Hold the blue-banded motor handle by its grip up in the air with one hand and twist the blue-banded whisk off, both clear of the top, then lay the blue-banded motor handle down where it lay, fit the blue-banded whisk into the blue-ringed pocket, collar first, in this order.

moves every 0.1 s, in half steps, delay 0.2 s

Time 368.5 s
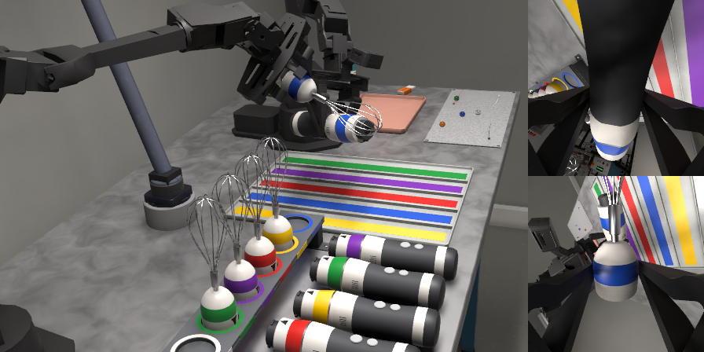C525 R502585515533571562434564461046 L521616533496591458575530559048

R395466521510518533500 L515528468517468493500
R395468521510520533500 L517528469517468493500
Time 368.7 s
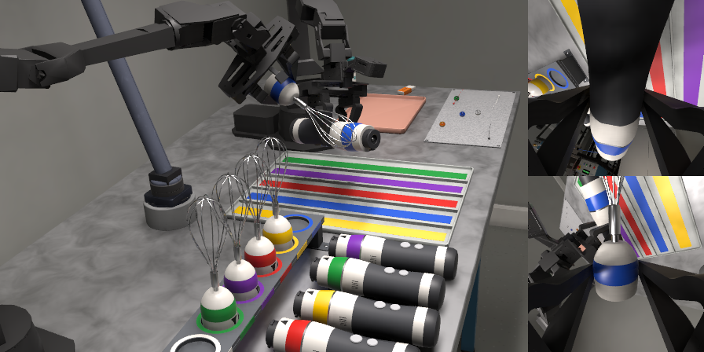C525 R495587518528574561425557466046 L522619531501593464569526568048

R398472518509520535500 L517528469517468493500
R407486510509522535500 L517528469519466493500
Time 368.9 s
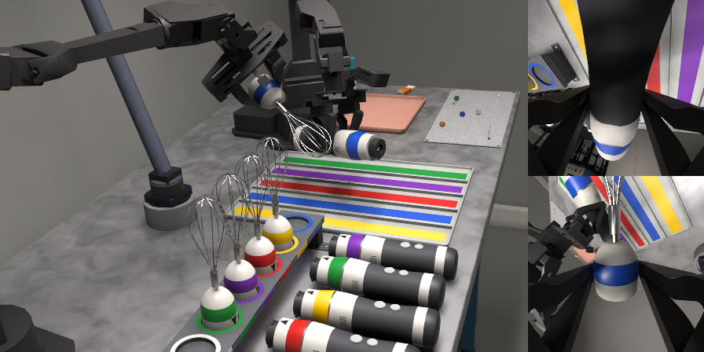C525 R487588520523576561417548471046 L523623529505595470563520575048

R416504500507524534500 L517530469519466493500
R428528484504528531500 L516536471519466493500
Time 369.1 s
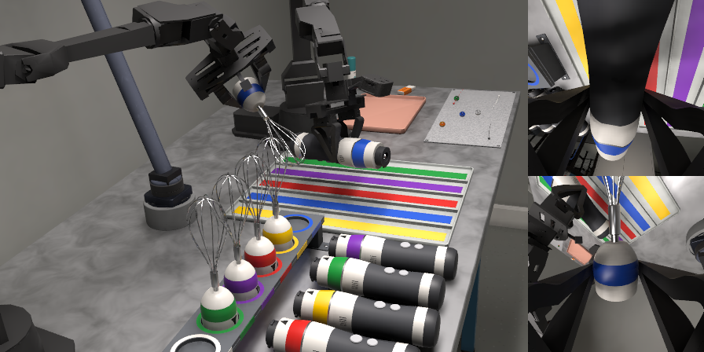C525 R480590521518578560411538477046 L524626528509597476555515582048

R439548472503530530500 L516544471518468495500
R450562463500532527500 L513554474512476495500
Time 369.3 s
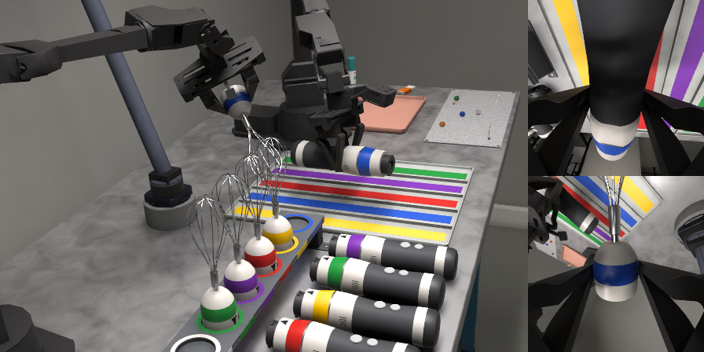C525 R475595521513580558405528483046 L526630527513598484547508588048

R457570458499532528500 L510558477508482497500
R462566458498530526500 L507550480
